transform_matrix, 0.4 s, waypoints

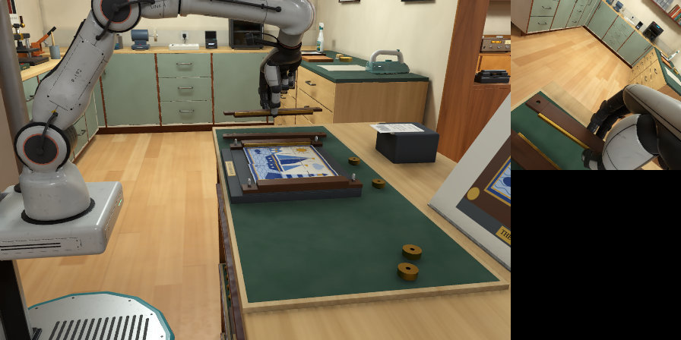R 633 182 84, 1 0 -100, -9 100 0, 26, tips 22 43 176, 33 91 177, 9 90 178, -14 59 81, -31 59 73. Base. Camera 428 -999 346, 12 93 -36, 99 -13 1
matrix: -0.996 -0.092 0.008 0.633 -0.092 0.996 0.003 0.182 -0.009 0.002 -1.000 0.084; gripper: 0.026; thumb: 0.022 0.043 0.176; index: 0.033 0.091 0.177; middle: 0.009 0.090 0.178; ring: -0.014 0.059 0.081; little: -0.031 0.059 0.073
base: 0.000 0.000 0.000

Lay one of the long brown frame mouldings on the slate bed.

matrix: -1.000 0.030 0.006 0.639 0.030 1.000 0.000 0.157 -0.006 0.001 -1.000 0.089; gripper: 0.011; thumb: 0.023 0.069 0.168; index: 0.032 0.078 0.174; middle: 0.008 0.077 0.172; ring: -0.014 0.061 0.079; little: -0.030 0.059 0.072
